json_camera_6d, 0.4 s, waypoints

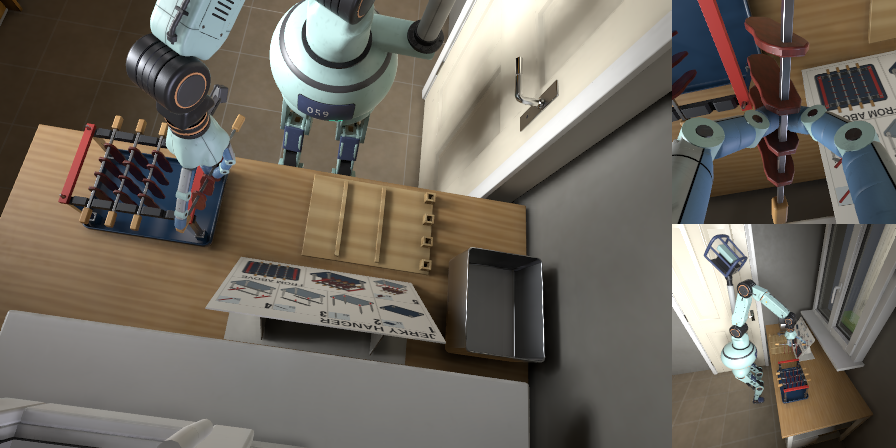R -224 -93 743, -7 37 93, 66 72 -23, 71, tips 0 -11 147, 7 4 147, -97 56 127. Base. Camera 993, 10 -30 -95
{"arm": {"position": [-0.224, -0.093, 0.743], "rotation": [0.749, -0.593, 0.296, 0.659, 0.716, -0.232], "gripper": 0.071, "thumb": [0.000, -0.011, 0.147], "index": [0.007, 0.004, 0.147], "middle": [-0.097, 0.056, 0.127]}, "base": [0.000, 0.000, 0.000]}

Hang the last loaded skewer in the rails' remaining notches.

{"arm": {"position": [-0.318, -0.107, 0.816], "rotation": [0.584, -0.736, 0.344, 0.805, 0.580, -0.126], "gripper": 0.057, "thumb": [0.000, -0.008, 0.146], "index": [0.004, -0.001, 0.145], "middle": [-0.098, 0.056, 0.126]}, "base": [0.000, 0.000, 0.000]}
